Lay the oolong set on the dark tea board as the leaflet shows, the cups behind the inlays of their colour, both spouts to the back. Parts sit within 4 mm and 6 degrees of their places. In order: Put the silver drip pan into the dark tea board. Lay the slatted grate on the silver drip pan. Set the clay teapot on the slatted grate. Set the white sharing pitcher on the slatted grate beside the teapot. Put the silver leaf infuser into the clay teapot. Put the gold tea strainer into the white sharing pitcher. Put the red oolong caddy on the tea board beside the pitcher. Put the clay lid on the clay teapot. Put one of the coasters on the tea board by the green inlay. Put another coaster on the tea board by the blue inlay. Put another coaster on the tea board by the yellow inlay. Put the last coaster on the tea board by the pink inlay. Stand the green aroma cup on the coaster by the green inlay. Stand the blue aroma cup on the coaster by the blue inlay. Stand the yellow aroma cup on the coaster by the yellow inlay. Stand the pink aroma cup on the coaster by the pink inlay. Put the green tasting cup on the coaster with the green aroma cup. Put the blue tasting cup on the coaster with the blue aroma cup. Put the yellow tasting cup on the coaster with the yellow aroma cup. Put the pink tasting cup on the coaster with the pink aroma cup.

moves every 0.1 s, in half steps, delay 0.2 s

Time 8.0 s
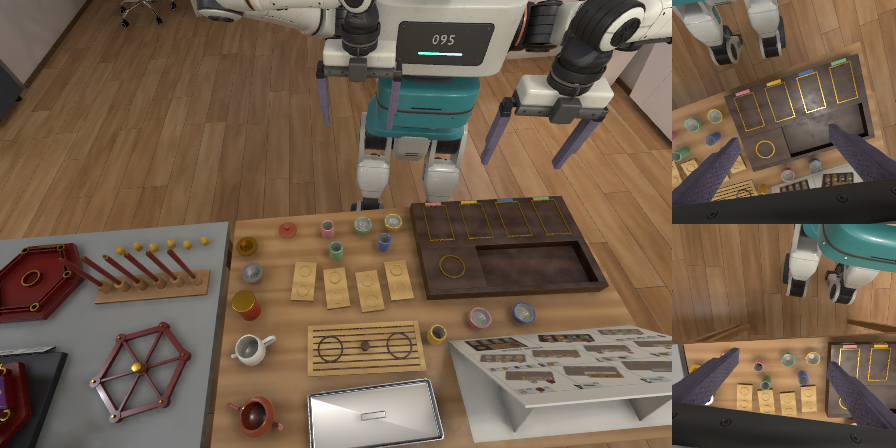C557 R506624399500600500599500488128e439570431 L586625369500600500599500489128e655569397

hold
B500500498
B499500493
B497500486
B496500479
B495500473
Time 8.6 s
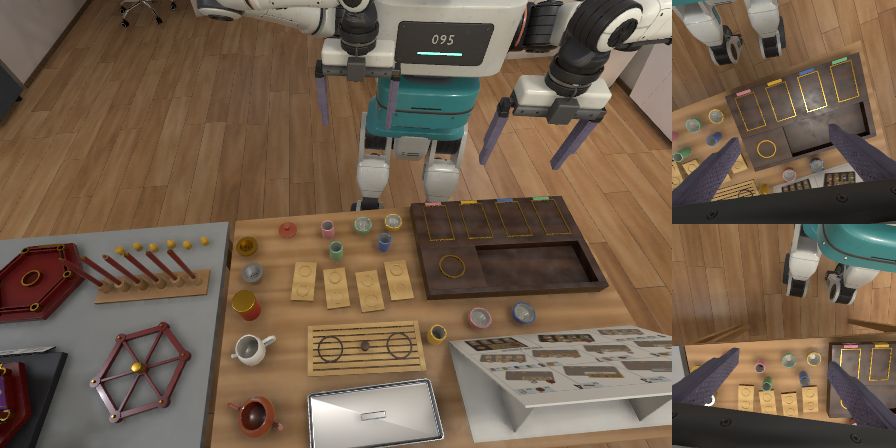C557 R504624401500600500599500486128e438570435 L584625368500600500599500486128e653569396

B494500466
R499500501 B493500460
L497500500 B491501454
B490501449
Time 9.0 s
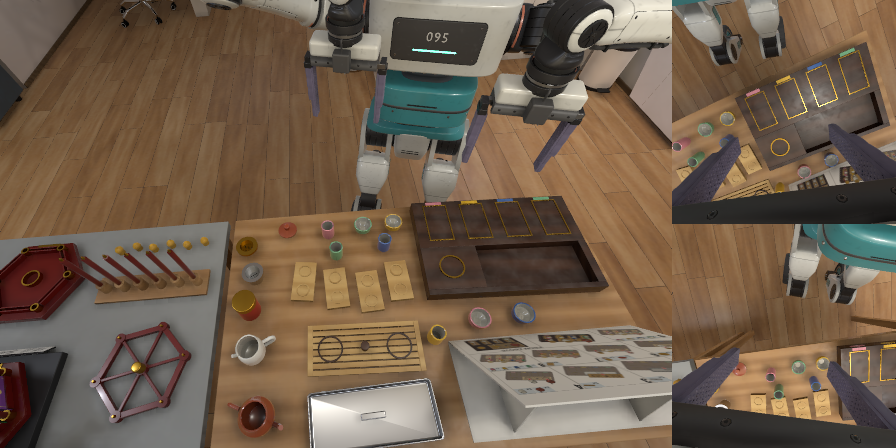C557 R497624409500600500597500476128e435570450 L573625369500600500597500476128e645569389

B490500443
B489500438
B488501434
B487501431
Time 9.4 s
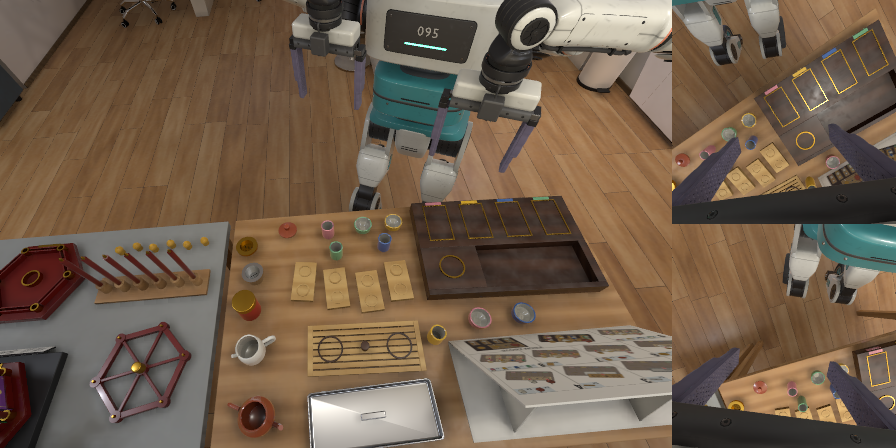C557 R489624423500600500592500462128e433570469 L558625372500600500593500462128e634569382

B487501427
B486501424
R499500501 L499500501 B486501422
B485501420
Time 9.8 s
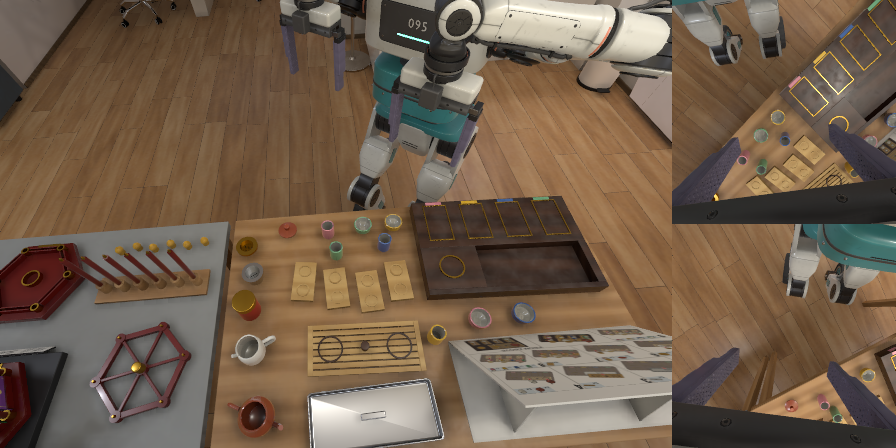C557 R479624449500600500580500440128e438570511 L533626382500600500580500440128e607569372

B485501419
B485501419
B485501418
B485501419
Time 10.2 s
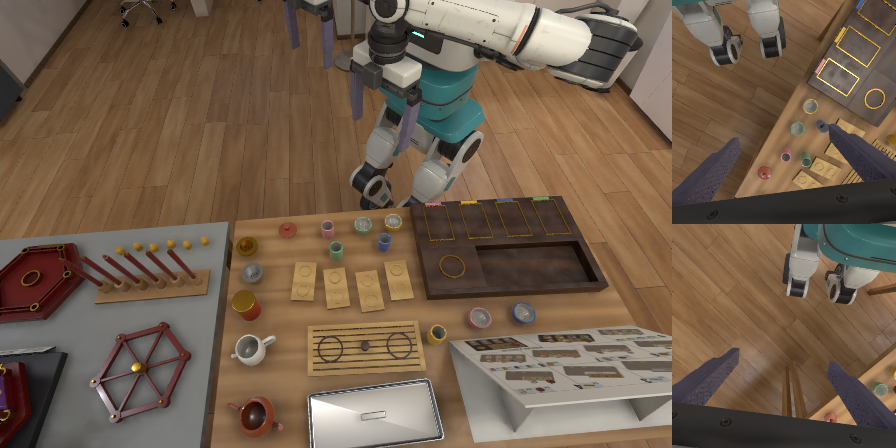C557 R477624476500600500562500422128e453570546 L512625398500600500563500422128e581569370

B486501420
B486501422
B486501424
B486501427
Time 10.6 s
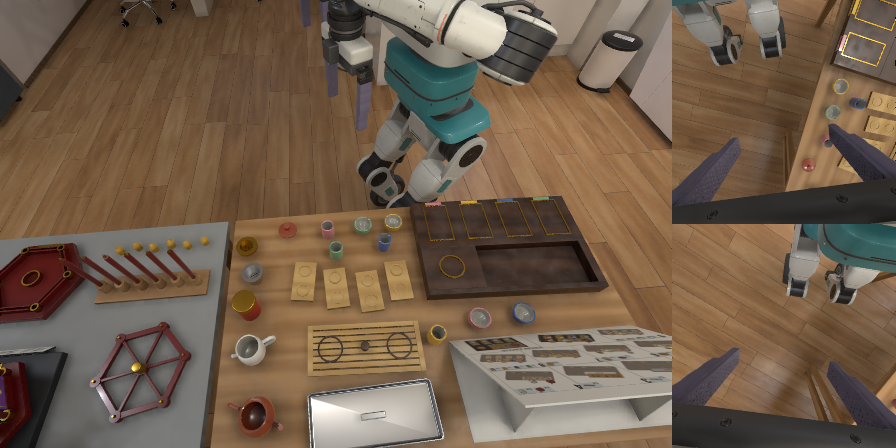C557 R480624500500600500544500410128e469570570 L498625416500600500544500410128e562569372

B487501430
B488501434
B489501438
B490501443
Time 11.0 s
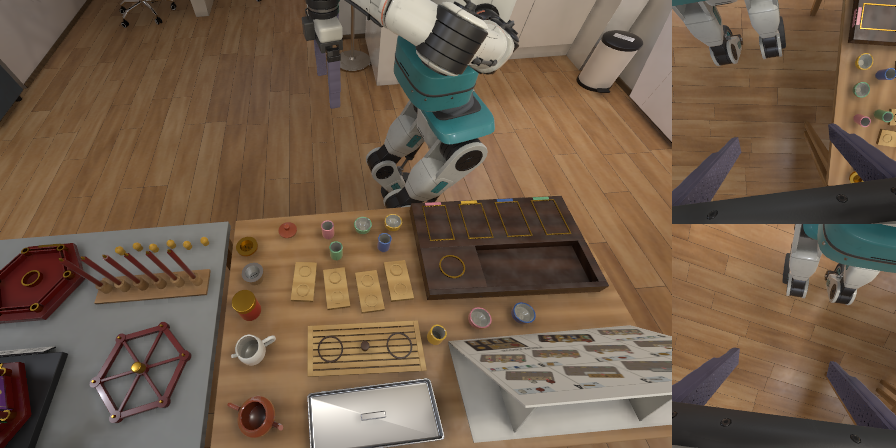C557 R489624523500600500522500403128e495570594 L488625437500600500523500403128e540569380

B491500449
R499500499 B492500454
B492500460
L500500497 B493500466
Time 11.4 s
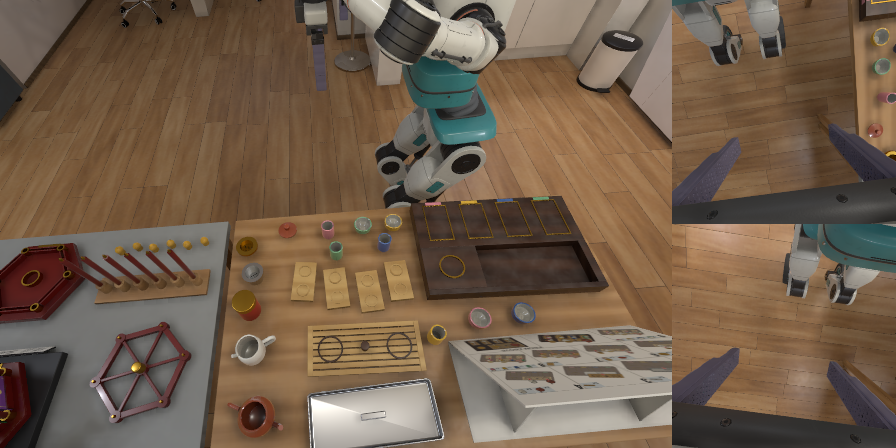C557 R500624540500600500503500400128e522570611 L482625456500600500504500400128e521569392

R501500499 B495500472
B497500479
R499500499 B498500486
R499500499 L501500499 B498500493
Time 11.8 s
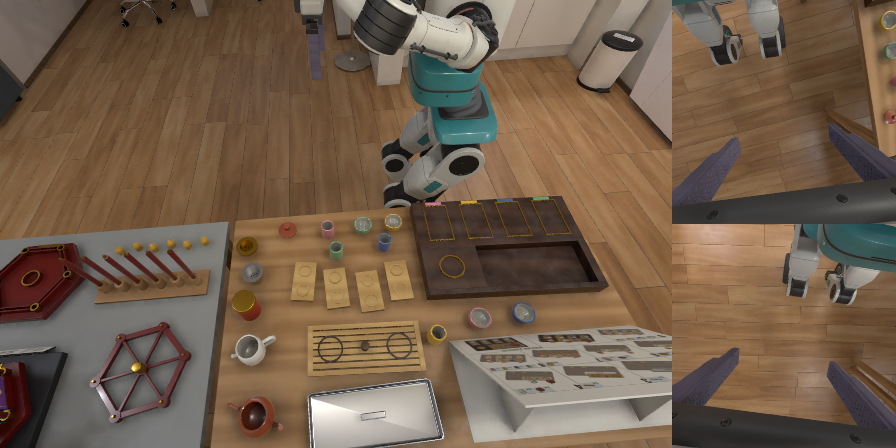C557 R507624547500600500495500400128e535570616 L481625465500600500495500400128e514569398

B501500500
B508500508
B518501518
B527501527
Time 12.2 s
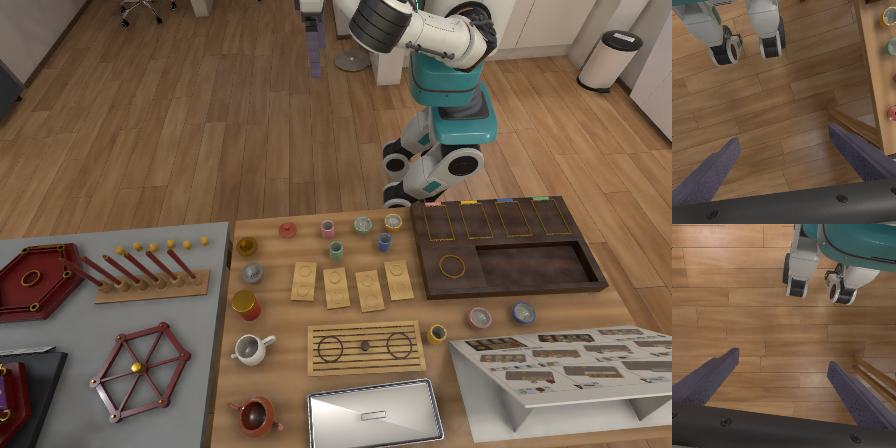C557 R506624547500600500494500400128e534570616 L481625465500600500495500400128e513569398

L497502497 B535501535
R499500499 B542501542
B549502549
R497500497 B555503554
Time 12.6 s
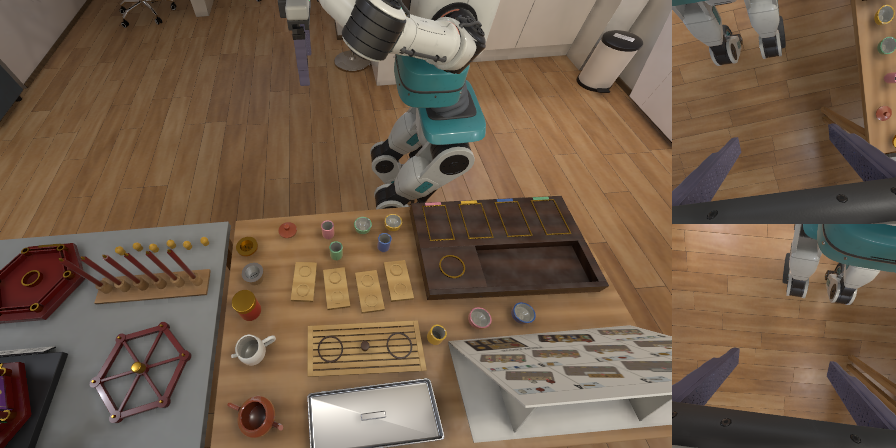C557 R486624539500600500505500400128e507570610 L470625454500600500505500400128e509569391

B560503559
B563504563
L499500499 B566504566
L500500497 B567504567
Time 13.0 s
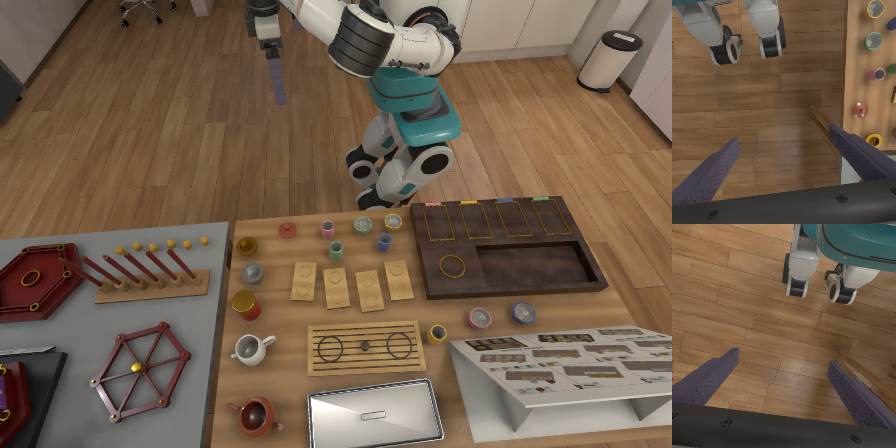C557 R454624519500600500523500403128e462570592 L453625433500600500523500403128e504569378

B567504567
B565505566
B563504564
R501500499 B559503560
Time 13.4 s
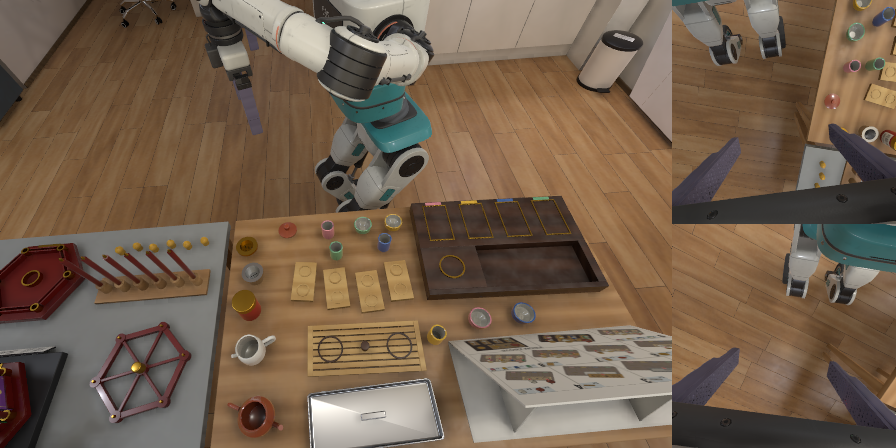C557 R423624490500600500543500410128e415570563 L440625405500600500543500410128e501569362

B555503555
B549503549
B542502542
B534501535
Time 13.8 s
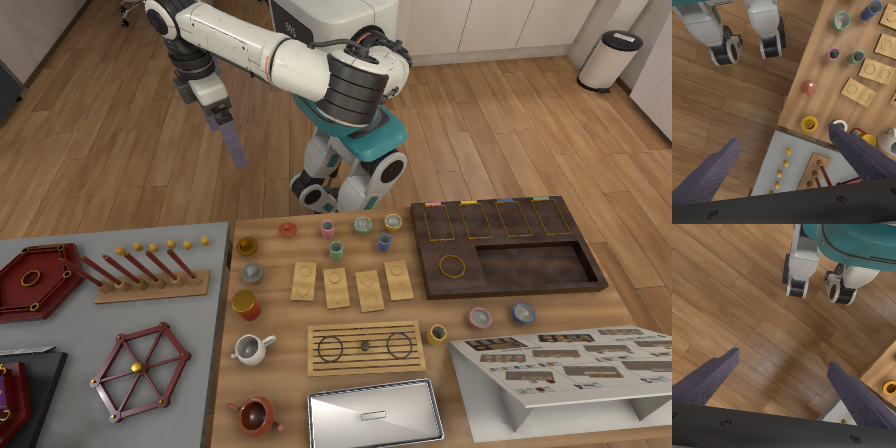C557 R402624460500600500558500418128e381570532 L433625380500600500558500419128e501569349

B526500527
L500500503 B518500518
R501500504 B509500509
hold
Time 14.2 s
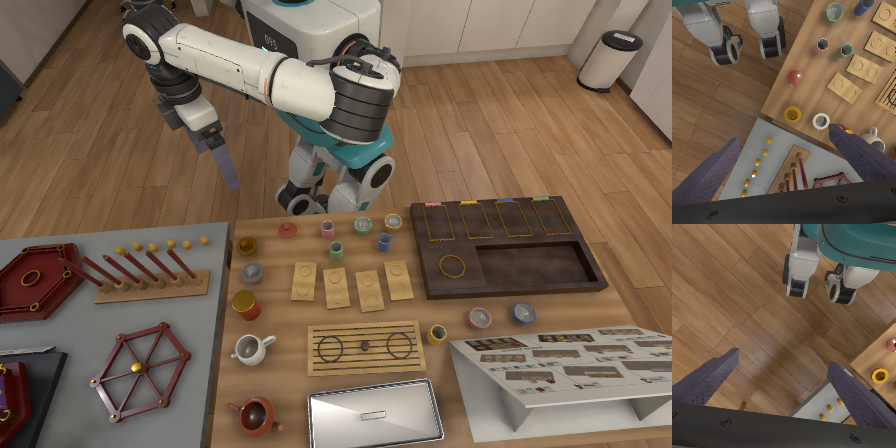C557 R393624445500600500565500424128e367570514 L432626368500600500565500424128e502569342

hold
B501500501
R499500499 L499500499 B504500503
B505500504
